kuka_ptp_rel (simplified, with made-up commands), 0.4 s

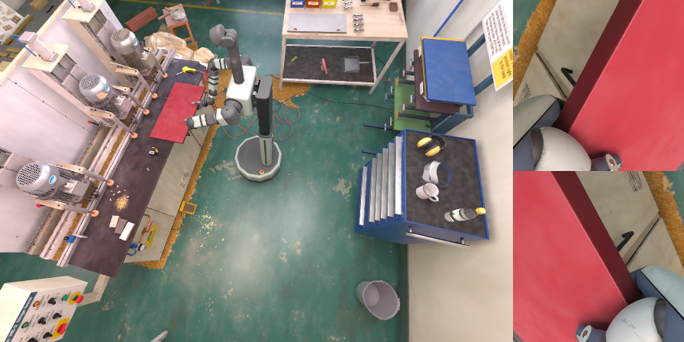R joints 75 19 35 84 -24 58 114, 589 -128 850, 98 13 17, 17 -2 -98, 12, tips 13 29 103, 18 54 105, 2 54 105, -10 53 101. L joints 75 10 38 79 -13 56 122, 598 52 850, 96 -22 16, -17 -2 99, 12, tips 13 -29 103, 18 -54 105, 4 -54 104, -11 -53 102. Torso joints 821. Base. Camera -297 951 2327, 13 -34 -93, -98 -19 -6

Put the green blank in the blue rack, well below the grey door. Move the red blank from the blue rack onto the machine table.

R: PTP_REL {A1 -0.07, A2 0.75, A3 1.26, A4 0.24, A5 1.73, A6 -1.19, A7 0.58}
R: GRIP(0.0)
R: SET_thumb({thumb_x -0.5, thumb_y -27.6, thumb_z 13.4})
R: SET_index({index_x 2.0, index_y 28.9, index_z 15.7})
R: SET_middle({middle_x -1.2, middle_y 16.5, middle_z 7.8})
R: SET_ring({ring_x -1.4, ring_y 9.6, ring_z 3.4})
L: PTP_REL {A1 -0.22, A2 -0.84, A3 -0.88, A4 -0.95, A5 0.28, A6 0.13, A7 0.95}
L: GRIP(0.0)
L: SET_thumb({thumb_x -2.5, thumb_y 28.1, thumb_z 13.1})
L: SET_index({index_x 1.3, index_y -31.1, index_z 16.0})
L: SET_middle({middle_x 0.1, middle_y -16.5, middle_z 8.4})
L: SET_ring({ring_x -0.8, ring_y -8.6, ring_z 2.7})
